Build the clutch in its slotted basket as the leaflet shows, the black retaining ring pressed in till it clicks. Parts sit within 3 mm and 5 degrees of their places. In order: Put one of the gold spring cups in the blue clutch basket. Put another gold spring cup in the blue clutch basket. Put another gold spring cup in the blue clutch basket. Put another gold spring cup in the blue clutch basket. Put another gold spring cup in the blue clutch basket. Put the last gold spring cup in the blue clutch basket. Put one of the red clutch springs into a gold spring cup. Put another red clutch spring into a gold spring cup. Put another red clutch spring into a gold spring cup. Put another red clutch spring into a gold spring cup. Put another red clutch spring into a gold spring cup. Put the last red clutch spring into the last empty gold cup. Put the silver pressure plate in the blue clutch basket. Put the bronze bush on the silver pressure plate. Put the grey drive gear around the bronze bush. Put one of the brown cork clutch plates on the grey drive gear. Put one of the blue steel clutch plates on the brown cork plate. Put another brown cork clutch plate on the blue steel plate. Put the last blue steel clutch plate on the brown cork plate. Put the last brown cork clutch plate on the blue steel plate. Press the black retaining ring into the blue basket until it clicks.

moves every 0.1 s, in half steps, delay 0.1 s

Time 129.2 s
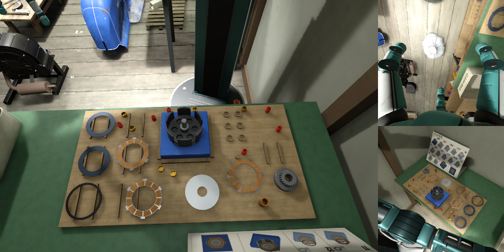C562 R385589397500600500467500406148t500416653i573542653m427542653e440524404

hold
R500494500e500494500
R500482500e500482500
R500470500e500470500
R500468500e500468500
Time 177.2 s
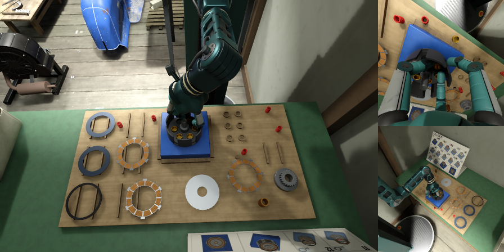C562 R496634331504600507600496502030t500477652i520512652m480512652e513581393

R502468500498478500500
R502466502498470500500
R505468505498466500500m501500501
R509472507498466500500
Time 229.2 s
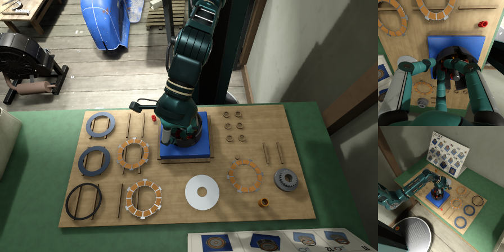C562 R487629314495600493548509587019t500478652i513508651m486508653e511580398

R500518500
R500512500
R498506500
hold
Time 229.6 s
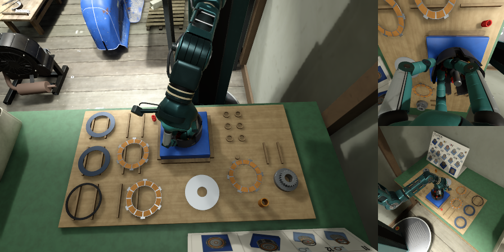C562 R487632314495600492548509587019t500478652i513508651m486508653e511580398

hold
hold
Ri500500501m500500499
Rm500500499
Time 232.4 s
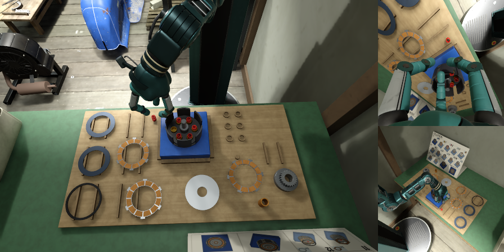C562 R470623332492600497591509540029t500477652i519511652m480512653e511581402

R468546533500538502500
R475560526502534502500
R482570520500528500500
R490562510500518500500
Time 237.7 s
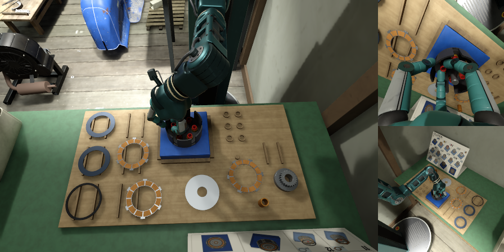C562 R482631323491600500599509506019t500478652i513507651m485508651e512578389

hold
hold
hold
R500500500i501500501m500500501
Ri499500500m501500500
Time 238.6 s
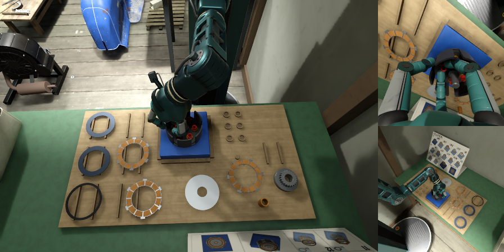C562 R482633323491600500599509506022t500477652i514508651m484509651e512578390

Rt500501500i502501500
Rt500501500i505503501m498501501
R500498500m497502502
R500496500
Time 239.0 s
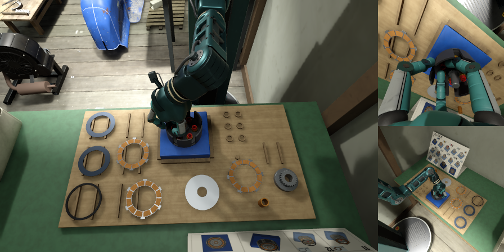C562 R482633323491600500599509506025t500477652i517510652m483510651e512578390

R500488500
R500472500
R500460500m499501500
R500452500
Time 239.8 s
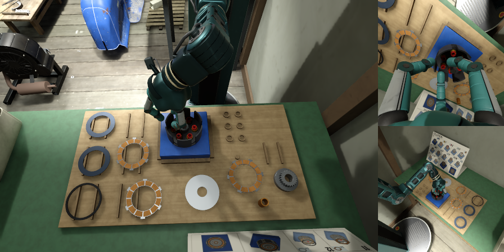C562 R482620323491600500599509506029t500477652i520511652m480512652e512578388

hold
hold
B501500500
B510500500
B524500500
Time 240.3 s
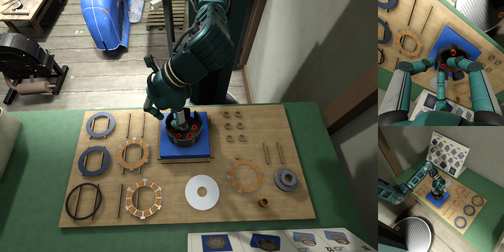C562 R482619323491600500599509506029t500477652i520511652m480512652e512578388

B537500502
B541500504
R497506488 B535500504
B519500503
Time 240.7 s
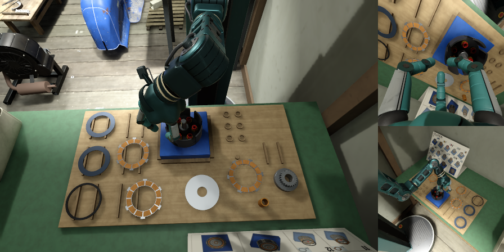C562 R478619311491600500599509505029t500477652i520511652m480512652e508578376

hold
hold
hold
hold
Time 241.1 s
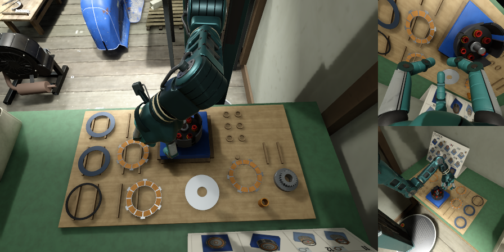C562 R478620305491600500599509506029t500477652i520511652m480512652e507578371

hold
hold
hold
hold
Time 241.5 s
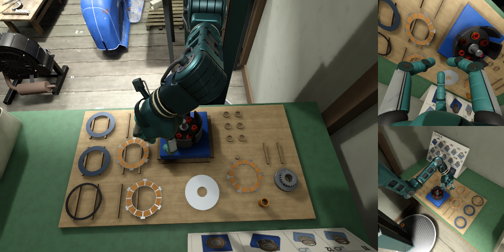C562 R478620306491600500599509506029t500477652i520511652m480512652e507578371

hold
hold
R518508478t500495500i504503500m496502500
R538520455502498498500t500489500i509505500m491505500
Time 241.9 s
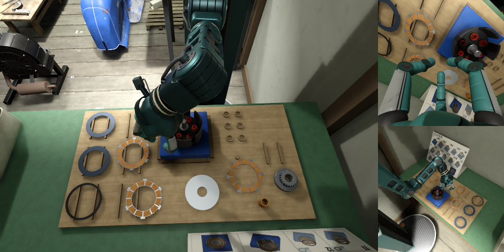C562 R478619307491600500599509506029t500477652i520511652m480512652e507578371

R555534441501498496500t500485500i513508500m487508500
R562548438501496494500t500483500i516509500m484509500
R566558437500494492500t500482500i517510500m483510500
R564560435498494490500t500485500i514508500m486508500
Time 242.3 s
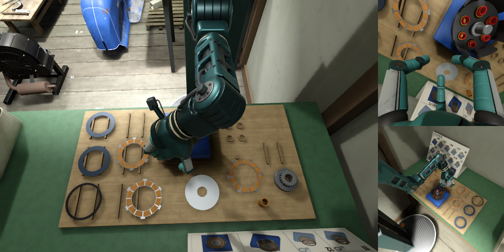C562 R488626295493600501600506507057t500462652i532518652m468518652e509575362

R560558438498496490500
R553556444
R542548458499498496500
R527536474
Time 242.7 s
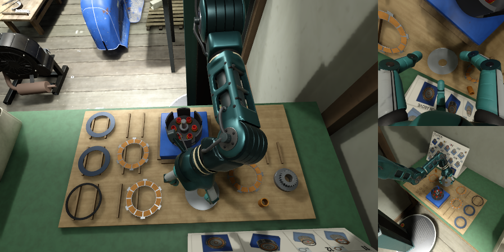C562 R500638283499600500599501510087t500448652i545526652m455526652e513568349

R512520489
hold
hold
hold
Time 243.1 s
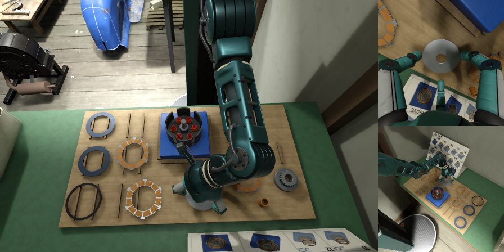C562 R504643279500600500599500511088t500448652i545526652m455526652e515564343

R500500500
hold
R500506500
R500516502502500498500
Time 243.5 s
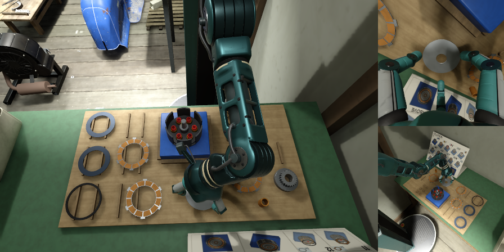C562 R504643279500600500599500511088t500447652i545526652m455526652e515564343

R500524502
R500526500
R500524500
R500520500
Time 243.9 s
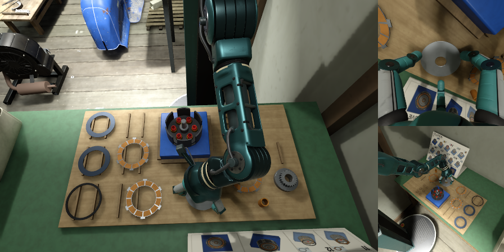C562 R504647279501600501599499511088t500447652i545526652m455526652e515562341

R500514502
hold
hold
Ri497499500m503499500
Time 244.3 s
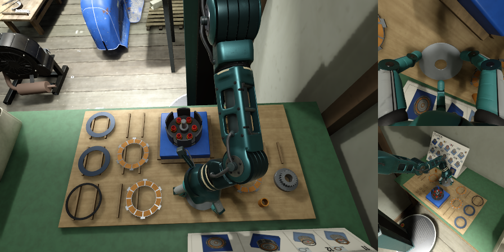C562 R504650279501600500599499511088t500447652i545526652m455526652e515560338

Ri496497500m504497500
hold
Ri496497500m504497500
Ri496498500m504498500
Ri496498500m504498500
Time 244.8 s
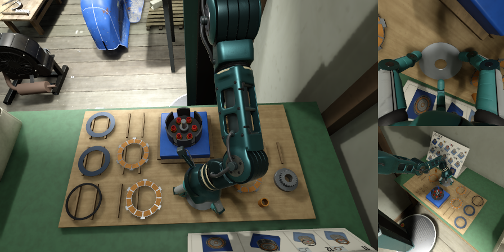C562 R504650279501600500599499511083t500447652i542524652m458524652e515560338

Rt500503500
Rt500509499i489494498m511494498
Rt500516498i481489496m518489496
Rt500516498i478487495m521488495
hold
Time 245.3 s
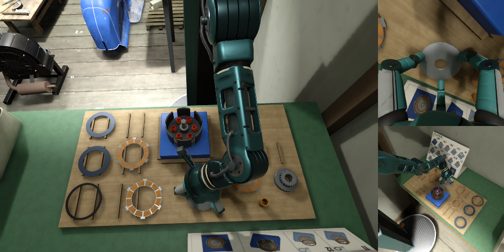C562 R504650279501600500599499511078t500454652i542524652m459524652e515560338

hold
Rt500511498
hold
R498498500
R498478500
R497450503
R495426515500502500500
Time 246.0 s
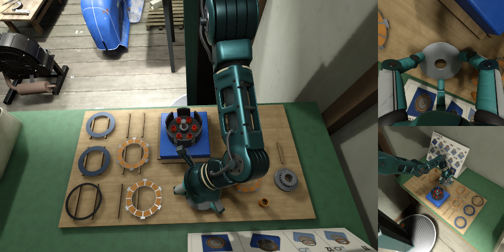C562 R504647279501600500599499511078t500454652i542524652m459524652e515561340

R492412528
R488412548500504500500
R480418568500506502500
R473432585502506502500
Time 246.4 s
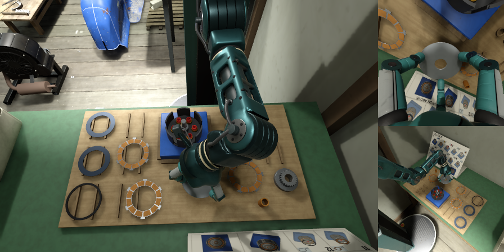C562 R502630286501600500600499509078t500454652i542524652m459524652e513570352

R471446596502506500500
R470454600502506500500
R469460603500506502500
R470478598
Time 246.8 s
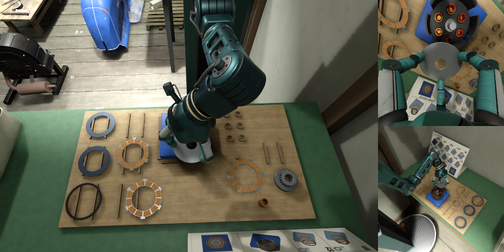C562 R496618306501600500600499504078t500454652i542524652m459524652e511577368

R472502590502504502500
R481524563
R490536531
R498530509
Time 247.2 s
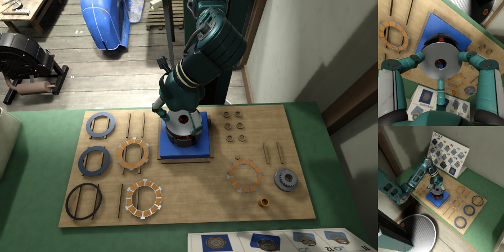C562 R492619322500600500600500502078t500454652i542524652m459524652e510581385

hold
hold
R500500500
hold
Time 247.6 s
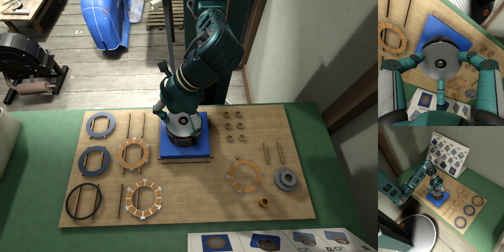C562 R492622323500600501600500502078t500454652i542524653m459524652e509581387

R498502500501500494500
R500508498501500485500
R499510496500502482500
R500512498501502487500
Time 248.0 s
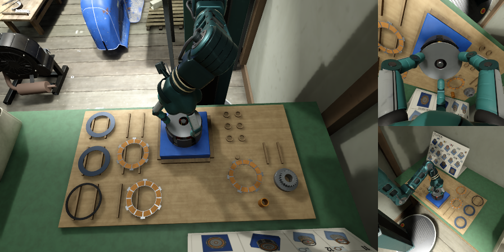C562 R492624322506600501600494502078t500454652i542524652m459524652e509581386

R500510500
R498508500
R496506501
R496506501498500502500
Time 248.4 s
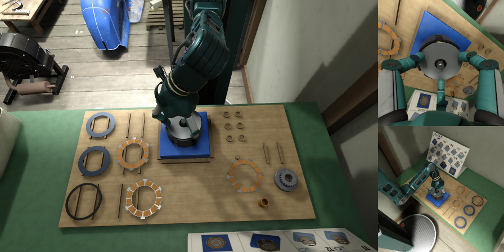C562 R492625322510599501599490501078t500454652i542524652m459524652e509581386

R500506500499500504500
R502508500500498508500
R502510500501498512500
R502510502498498511500
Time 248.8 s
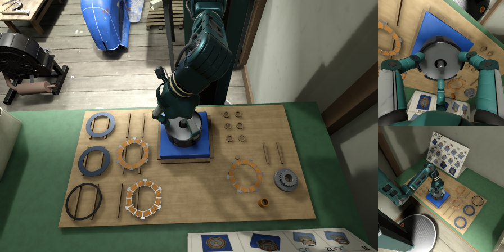C562 R491627322506600501600494502078t500454652i542524653m459524652e509581387

R502510502499500506500
R500512500
R500516500500500502500
R500520500
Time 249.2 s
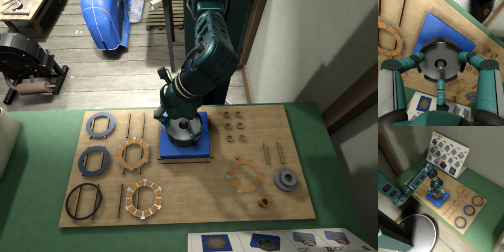C562 R492628322502600501600498503078t500454652i542524652m459524652e509581387

R500518500
hold
hold
R500500500
hold
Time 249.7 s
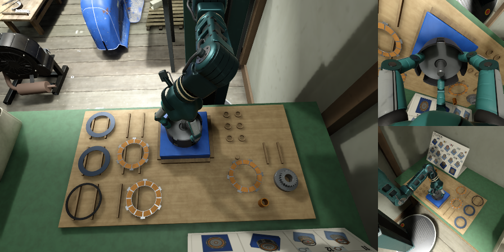C562 R492631322501600500600499503078t500454652i542524652m459524652e509581388

hold
hold
hold
R500500500
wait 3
Ri479488495m520488495
R500502500t500505499i486492497m513492497
R500504500t500498500i498499500m502499500
Rt500493500i504502500m496502500
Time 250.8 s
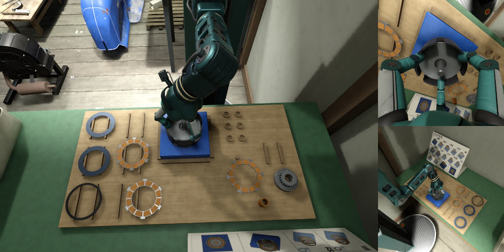C562 R492631322501600501600499503078t500454652i542524652m459524652e509581388

R500504500t500492501i505503500m495503500
Rt500492501m494503500
Rt500494500i505503500
Rt500496500m496502500
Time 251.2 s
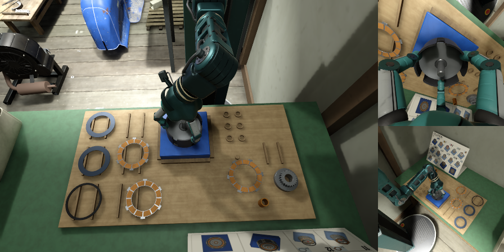C562 R492631322501600501600499503088t500447653i545526652m455526652e509581388

R500492500
R502462498t500498500
R510440490500494500500t500509499i489494499m511494499
R534448468500480500500t500522497i474485495m527485495
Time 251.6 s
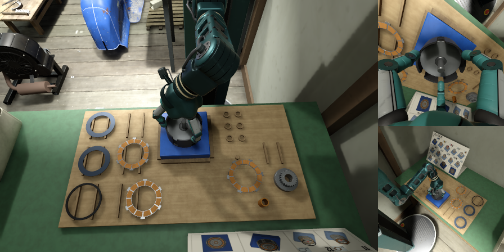C562 R492626322501600501600499503095t500444653i548528652m452528652e509581387

R555474450500470500500t500535492i459476486m541476486
R565500439500464500500t500494501i508504501m492505501
R565516439500460500500
R561522442500460500500
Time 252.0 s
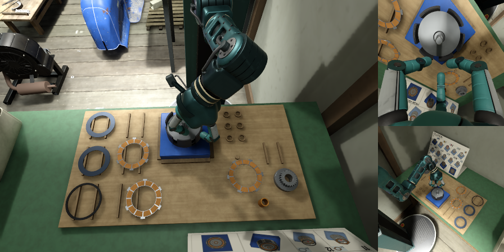C562 R503622312500600501597500525048t500462651i526515649m474515649e511580380

R556520447500462498500m488507501
R555520450498462498500
R555520450498460498500
R556520447498460498500
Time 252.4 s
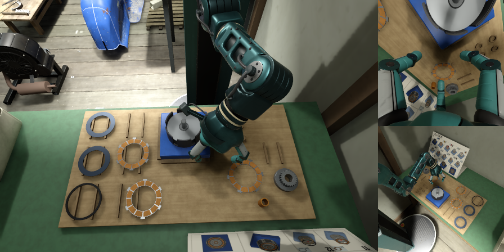C562 R514627300500600501586500551089t500447653i545526653m455526652e514579373

R556518447500462498500
R556520447500462500500
R560522444498460500500
R565524439498460498500
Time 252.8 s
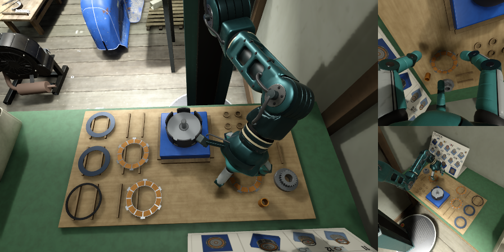C562 R526631289500600501568499573089t500447653i546526653m455526652e518576365

R568524436498464498500
R568526436498474500500
R563526442498482500500
R548526455
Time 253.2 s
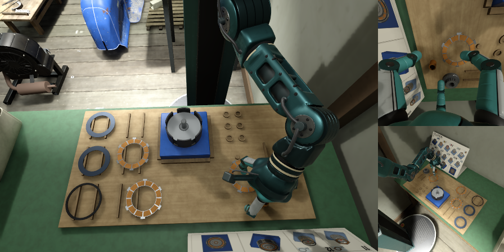C562 R540636276499600501550500587089t500447653i546526653m455526652e525569354

R529522471500498498500
R512512489
R502502498
hold
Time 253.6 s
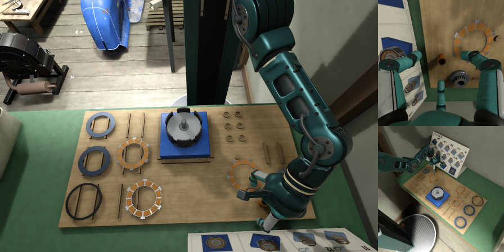C562 R545640271500600501548499588089t500447653i546526653m455526652e530562344

hold
R500506500t500504500i497498500m503498500
R500512500t500509500i492495500m508495500
R500516502t500512500i490494500m510494500
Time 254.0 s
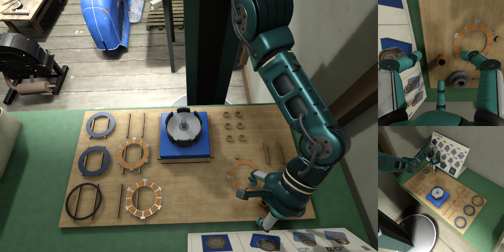C562 R545641271500600500548499588086t500449653i545526653m456526652e530562344

R500518502t500512500i490494500m510494500
R500518502t500512500i490494500m510494500
R500516502t500513500i489494500m510494500
R500514500t500512500i489494500m511494500
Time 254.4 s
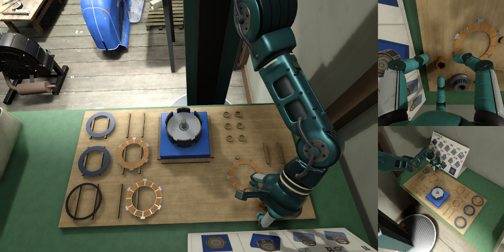C562 R545644271500600501548499588058t500464653i533519653m468519653e531560343

R500512500t500506500i495497500m504497500
R500510500t500504500i495497500m505497500
R500508500t500505498i495497498m505497498
Rt500513495i485491494m515492494
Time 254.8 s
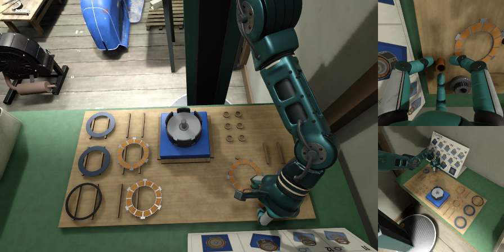C562 R545647271500600501548499588039t500473653i525514653m475514653e531559341

Rt500502499i497498499m503498499
Rt500496502i503502502m498501502
Rt500493503m493504503
Rt500500502i501500502m499501502
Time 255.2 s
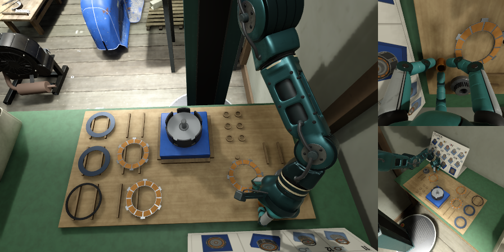C562 R546647271500600500548500588030t500476652i520512652m480512651e532558340

Rt500508500i493496500m506497500
Rt500512500i489494500m510494500
Rt500503499i497498499m502499499
Rt500505498i494496497m506496497
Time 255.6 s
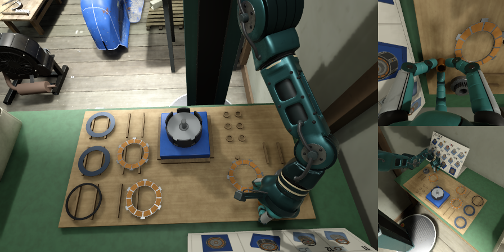C562 R545647271500600500548500588019t500483653i515509653m484509653e532558340

Rt500508496i490494494m510494494
Rt500510496i488493494m512493494
hold
hold
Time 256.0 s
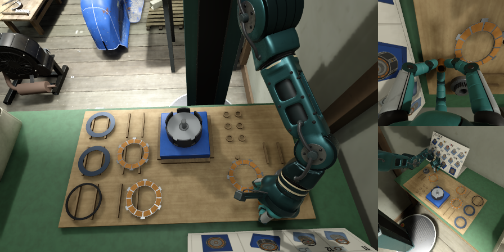C562 R545647271500600500548499588017t500484652i514508652m485509651e532558340

Ri490494495
R498498500
R490484508
R478468521
R459460539
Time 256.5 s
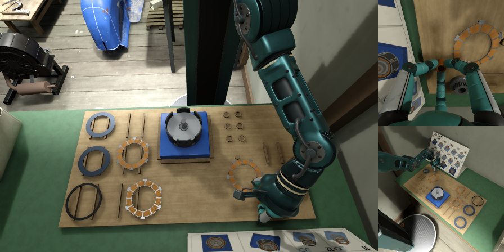C562 R544645272500600500548500588017t500484652i514508652m485509651e531560342

R446456552
R435456561
R432458564
R430460564
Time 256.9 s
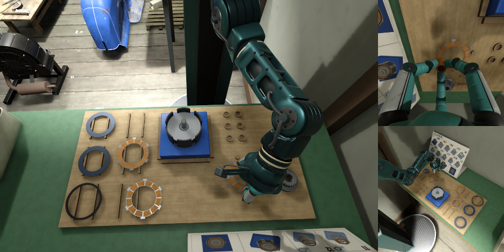C562 R533636283500600500548500588017t500484652i514508652m485509651e522573359

R430460564
R428458564
R428458566
R428460566
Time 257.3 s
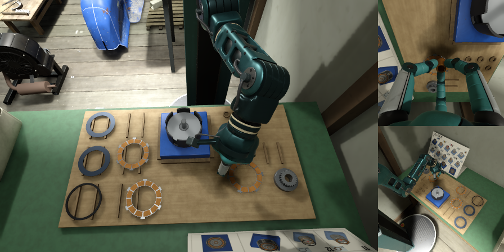C562 R518628297500600500548500588017t500484652i514508652m485509651e514579375

R430460566
R430460564
R430462564
R433468561
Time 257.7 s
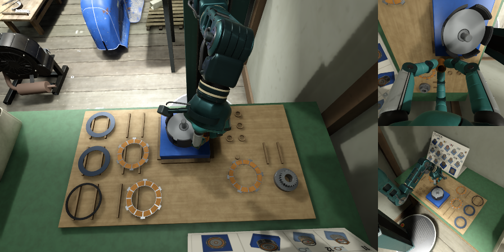C562 R504619311501600500548500588017t500484652i514508652m485509651e510581388

R440476556
R454494543
R469510527
R484512514
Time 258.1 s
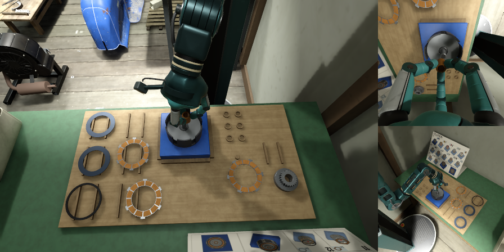C562 R493616322501600500548500588017t500484652i514508652m485509651e510581397

R495506503
hold
hold
hold
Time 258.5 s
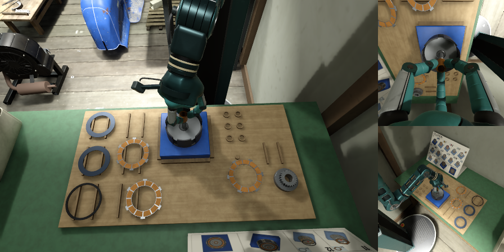C562 R491617323500600500548499588017t500484652i514508652m485509651e510581399

R500504500498500500500
R500508498m510494496
R500512500498500502500
R500510498
R500510500
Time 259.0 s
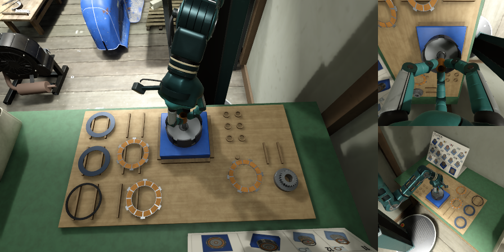C562 R491619322499600499548501588017t500484652i514508652m485509652e510581400

R500508500t500509496m510493495
R500510500
R500510500
R498512500
